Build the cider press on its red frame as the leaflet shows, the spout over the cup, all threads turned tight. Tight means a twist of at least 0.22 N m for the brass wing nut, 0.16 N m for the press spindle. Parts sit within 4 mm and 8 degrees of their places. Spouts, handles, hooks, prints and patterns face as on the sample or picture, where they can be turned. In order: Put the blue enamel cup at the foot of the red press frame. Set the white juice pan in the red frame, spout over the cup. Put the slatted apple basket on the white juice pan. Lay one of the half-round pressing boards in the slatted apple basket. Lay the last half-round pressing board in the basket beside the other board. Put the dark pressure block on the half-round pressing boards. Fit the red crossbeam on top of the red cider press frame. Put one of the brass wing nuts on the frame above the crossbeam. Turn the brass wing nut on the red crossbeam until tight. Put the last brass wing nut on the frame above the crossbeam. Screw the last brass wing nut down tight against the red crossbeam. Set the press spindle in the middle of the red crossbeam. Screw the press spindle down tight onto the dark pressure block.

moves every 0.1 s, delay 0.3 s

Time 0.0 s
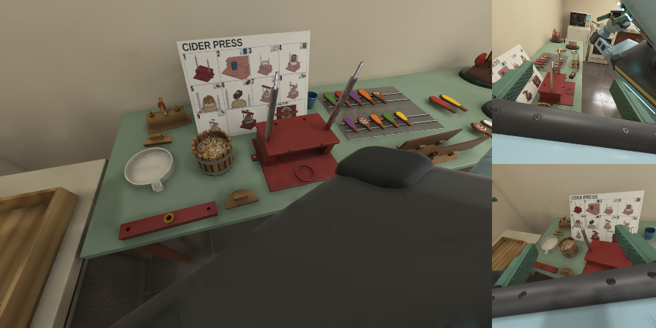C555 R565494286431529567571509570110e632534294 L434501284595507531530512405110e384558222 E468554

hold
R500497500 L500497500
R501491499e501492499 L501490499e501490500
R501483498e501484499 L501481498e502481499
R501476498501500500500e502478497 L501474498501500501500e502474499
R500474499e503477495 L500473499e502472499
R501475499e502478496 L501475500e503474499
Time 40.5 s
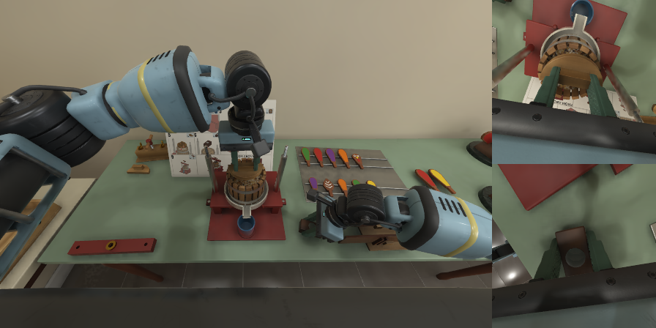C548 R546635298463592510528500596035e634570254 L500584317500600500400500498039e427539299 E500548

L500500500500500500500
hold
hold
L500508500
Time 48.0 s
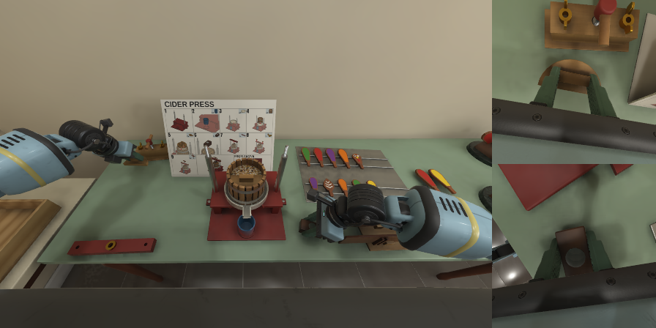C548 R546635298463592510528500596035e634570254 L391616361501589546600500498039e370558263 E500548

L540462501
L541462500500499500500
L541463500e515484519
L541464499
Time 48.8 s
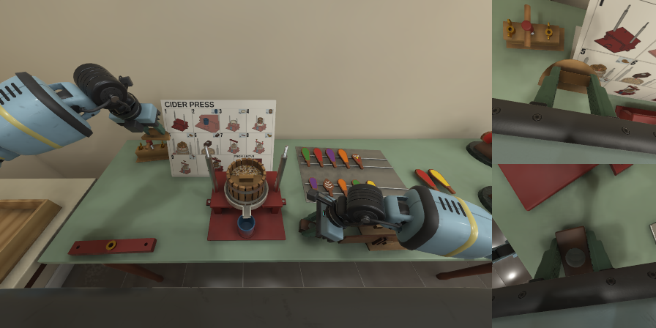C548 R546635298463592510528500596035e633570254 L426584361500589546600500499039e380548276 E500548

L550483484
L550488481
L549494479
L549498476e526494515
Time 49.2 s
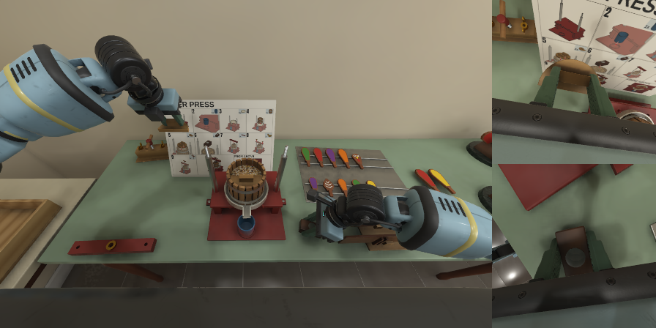C548 R546635298463592510528500596035e633570254 L448574356500589545600500500039e390544285 E500548

L549503474e527495514
L547506473500499500500
L547508472
L547509472
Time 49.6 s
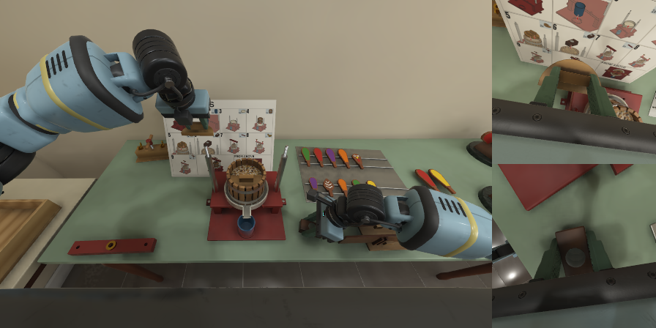C548 R546635298463592510528500596035e634570254 L469573346500589545600500500039e401542291 E500548

L545508473
L541509476
L532513481
L523517486
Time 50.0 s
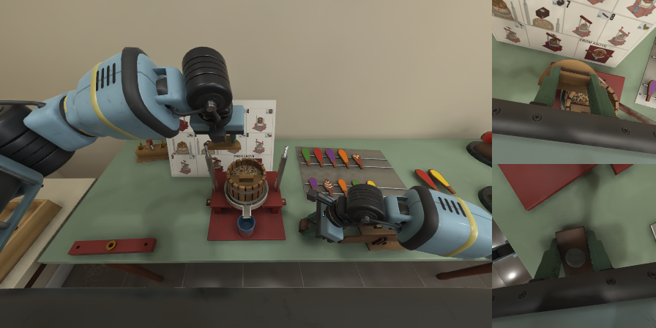C548 R546635298463592510528500596035e633570254 L489576335499589545600500501039e416543297 E500548

L512519492
L505518497
L501511499
hold
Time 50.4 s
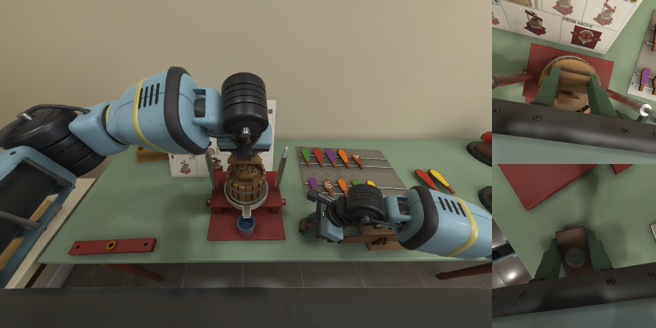C548 R546635298463592510528500596035e633570254 L500583328499589545600500501039e425546299 E500548

hold
L499507501
L498515502499500500500
L499518502
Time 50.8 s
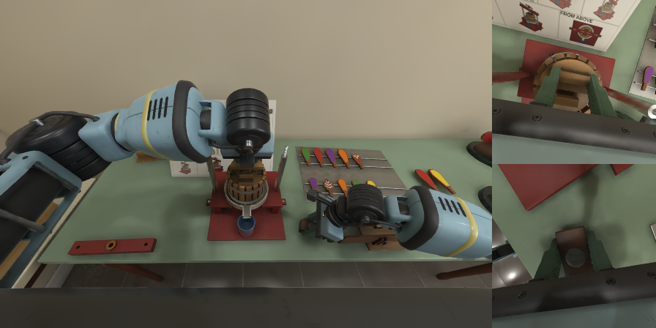C548 R546635298463592510528500596035e633570254 L500586328499589545600500501039e425548299 E500548

L500516501
L500513500
L500509500
L500505500
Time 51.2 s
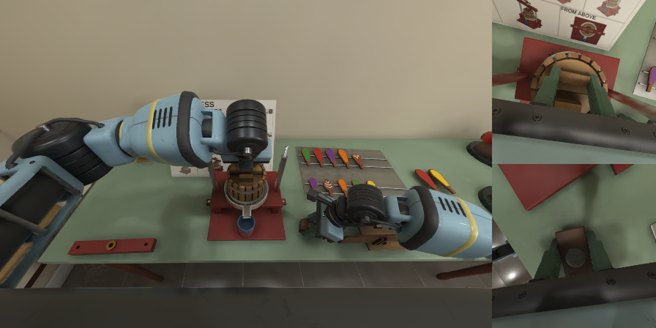C548 R546635298463592510528500596035e634570254 L500593329499590545600500501039e424551298 E500548

hold
hold
L500501500500500500510
L500501500500500500509
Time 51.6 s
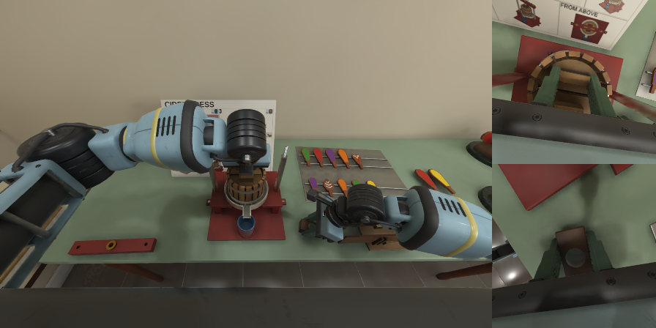C548 R546635298463592510528500596035e634570254 L500595329500589545600500501039e424553298 E500548

hold
hold
L500494500
L500483500
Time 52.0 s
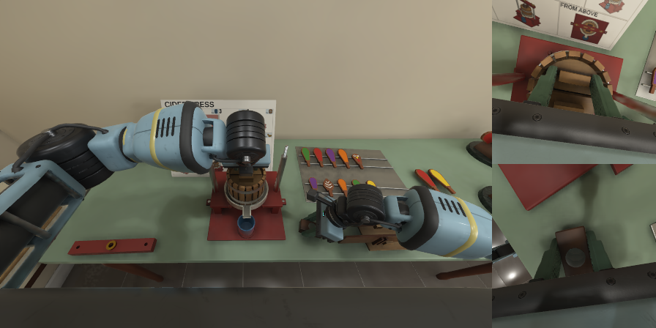C548 R546635298463592510528500596035e633570254 L500595329500589545600500501048e424553298 E500548

R500494500 L497475496499501501510
R499484500 L493474491498503502500e495482500
R495473500500503499500 L488479483498507503500e489483499
R490463501499506499500 L481488473497510505500e481480496
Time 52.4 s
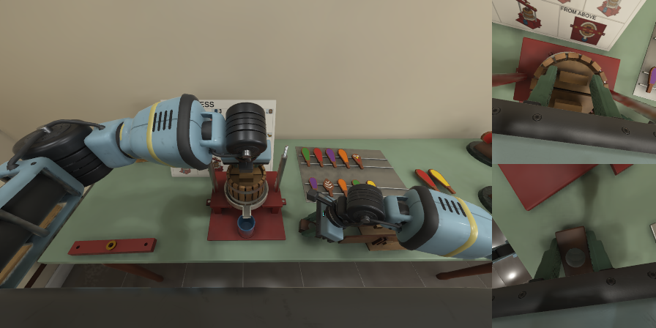C548 R546635298463592510528500596035e634570254 L499589328499590544600500501048e424550298 E500548

R481458501498511498500 L474496465495513507500e474481494
R473457503498517497500 L470498460494516507500e471488492
R467460502498520497500 L465505459493518508500e467499490
R466458503499521498500 L461507462493520508500e462501486
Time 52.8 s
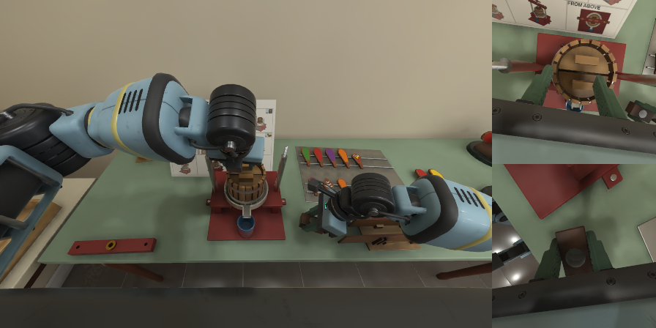C548 R542620298466593513537501593035e632567259 L492583317500591541599507486058e416541297 E500548

R466458503499522498500 L457512468493520507500e457505481
R466459503499522498500 L454516474493520507500e453508476
R465459503500522499500 L452519481493519506500e452510470
R466459503500522499500e451476536 L452521487493519505500e451510464
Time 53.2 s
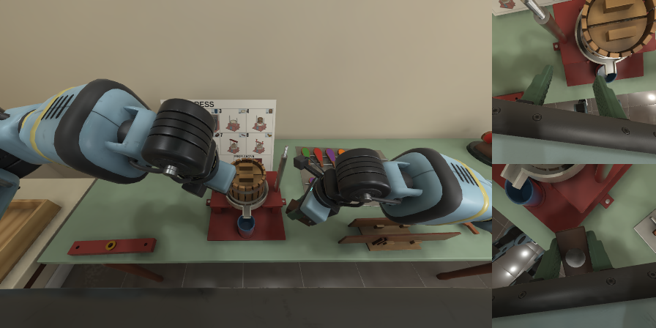C548 R528602299475595520563501577035e618565276 L476585301500595532590514458058e400541290 E500548

R467461506500523499500e454463531 L451523489493519505500
R468465512501523500500e458454524 L451523490494519505500
R471472521502523501500e463458517 L452523490494519504500
R474482531503523501500e468465511 L453522490494519503500
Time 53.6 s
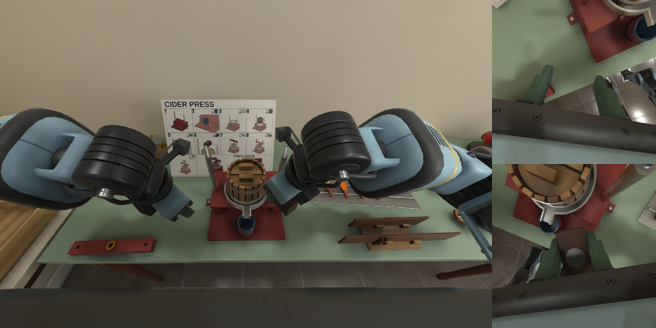C548 R514585300484595527585499553035e598554292 L455594294500597522573516433058e379546275 E500548

R479489539503522501500e472472507 L452522490494519503500
R483495542503519501500e475484505 L452522491494519503500
R487504538503516501500 L452523491494519502500
R491511529503512501500 L452521491494519502500
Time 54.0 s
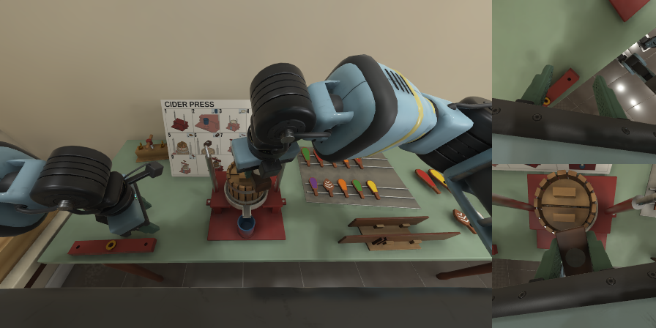C548 R503576312494594534598499521035e583538298 L434604290500599514550512414058e363548253 E500548

R495516518502507501500 L453522490495519502500
R498518509501503501500 L455522490495519501500
R500514503 L461523492495516501500
R500507500 L472526495496512500500
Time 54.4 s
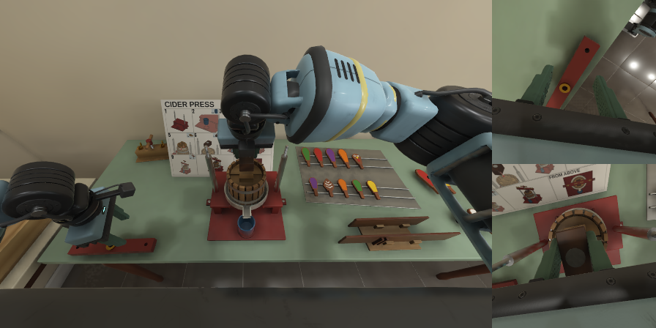C548 R498580325500593537600499503035e576539299 L413614285500600505524505403058e356548233 E500548

L483527497498507500500
R500500500 L492523499
L498515500500501501500
hold
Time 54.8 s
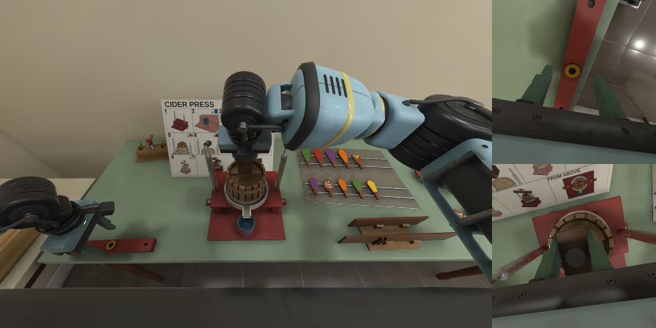C548 R498583326499593537600500502035e576541299 L400625283500600500506499400058e355547225 E500548

hold
hold
hold
R502505500 L499510500
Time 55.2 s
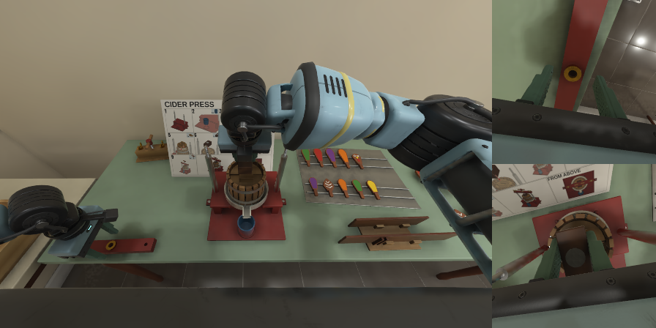C548 R498583326499593537600500502035e576541299 L400629283499600499505499400058e355548226 E500548

R503509500 L499519500501500499500
R502510500500499500500 L498521501
R501508500 L499517501500501500460
R500508499 L499510500500501500460
R500507500 L500504500500500500460
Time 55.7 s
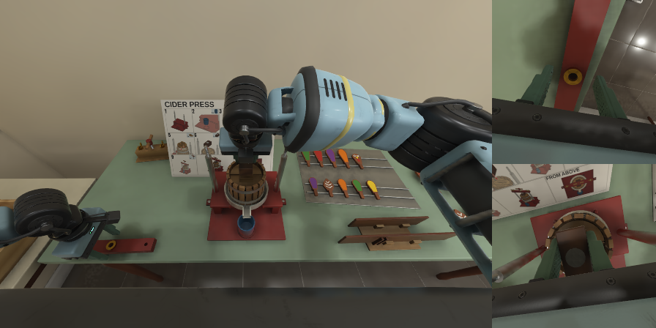C548 R499586326499593537600500502035e577543299 L399634283500600500505500400058e355550227 E500548

L500500500500500500462
R500501500
hold
hold
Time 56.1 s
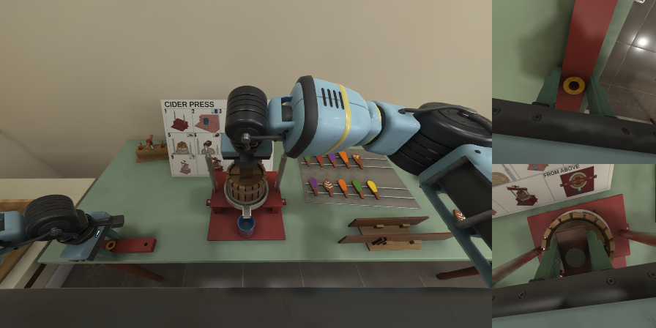C548 R499589326499593537600500503035e577544299 L399637283500600500504500400036e355550229 E500548

hold
hold
hold
R500502500
R500503500
R500500500
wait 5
R500500500500500499515 L500493500
R500498500 L500486500
R500489500500500500500 L500478501
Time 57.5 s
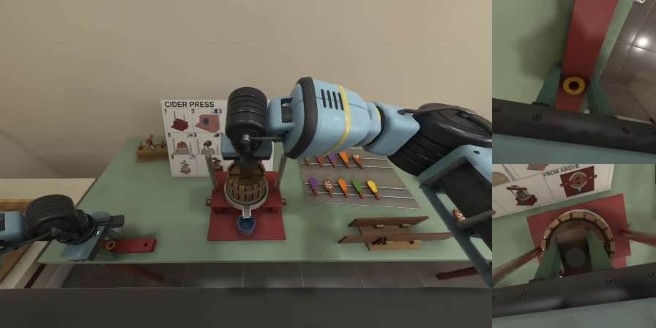C548 R499589326499593537600500503035e577544299 L399637283500600500504500400036e355550228 E500548

R501479500500500501530 L500474500
R506471503 L500477500
R513468507 L500484500
R523473514501499500500 L500492500
